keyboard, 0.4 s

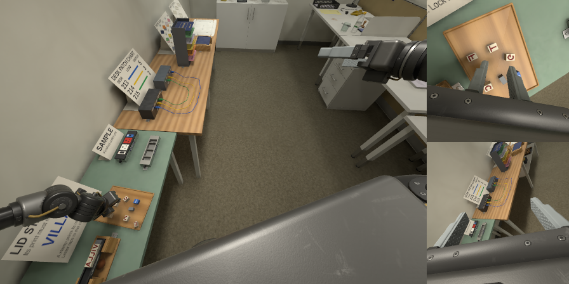R 314 204 419, -46 36 81, 87 37 33, 110. L -444 746 217, -16 94 31, 73 -10 68, 34. Camera 844, 0 80 60, 100 0 0

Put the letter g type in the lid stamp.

L> d6 f40 w39 k16 q10 l9
